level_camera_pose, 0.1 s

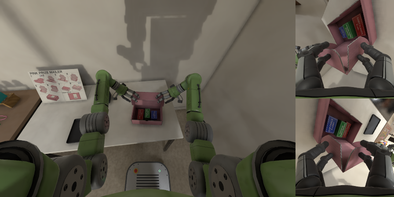R 107 592 446, -66 75 -3, -69 -62 -37, 79, tips 18 -48 146, 18 47 147, -18 46 147, -18 -41 147. L -109 593 457, 65 75 -10, -64 62 45, 78, tips 19 48 147, 18 -47 147, -18 -47 146, -18 44 147. Base. Head 0 52. Camera 800, 0 79 61, 100 0 0
R527648362434575497431438463079t500500500i500500500m500500500r500500500 L473648364565575490436562545078t500500500i500500500m500500500r500500500 B500500500 E500500

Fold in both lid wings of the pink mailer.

R528648365434575495435439454079m500498500r500497500 L472648368566574487441561553078m500501500r500502500
